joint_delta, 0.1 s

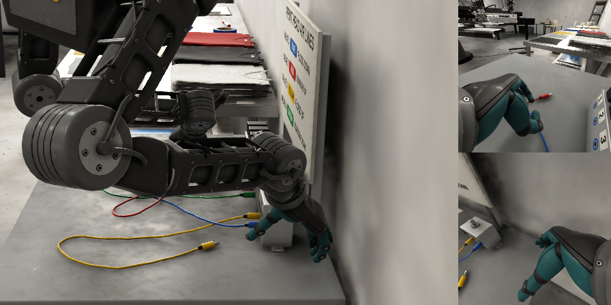R joints -52 14 3 132 22 -47 37, 241 -211 102, -3 53 -85, 90 -36 -26, 96, tips 15 -12 123, 21 106 124, 4 106 125, -13 107 122. L joints -6 16 -17 93 -34 -81 141, 459 360 52, 54 11 -84, 25 -97 3, 10, tips 17 -29 107, 17 -65 108, 6 -43 74, -10 -40 66. Torso joints 586. Base. Camera -558 -1109 666, 57 76 -32, 80 -60 2

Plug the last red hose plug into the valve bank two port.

L524496532432495518532500t500500499i500500500m499500499r500500500 B500500500
